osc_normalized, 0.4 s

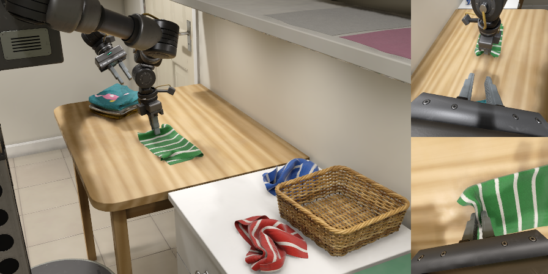R 443 40 27, 14 -1 -99, 7 -100 2, 11. L 394 220 178, 34 -61 -72, -94 -13 -32, 25. Camera -36 -1467 691, 37 83 -40, 91 -42 -2

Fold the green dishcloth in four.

[0.012, -0.140, 0.211, 0.161, -0.014, 0.021, 0.90, 0.000, 0.000, 0.000, 0.000, 0.000, 0.000, 0.55]
